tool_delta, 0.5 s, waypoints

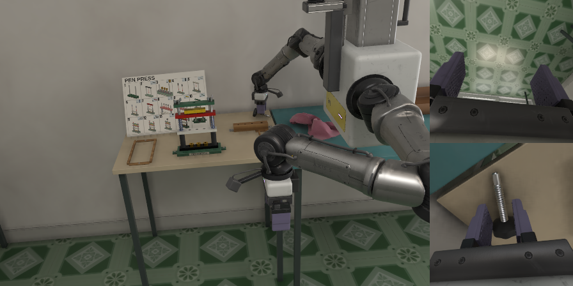R 179 827 2004, 0 100 0, -30 0 -95, 31. L 98 579 783, 0 100 0, -2 0 100, 94. Base. Camera 1628, -4 45 89, 100 8 0

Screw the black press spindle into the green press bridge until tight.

R500499526501500500500 L500500500 B500500500
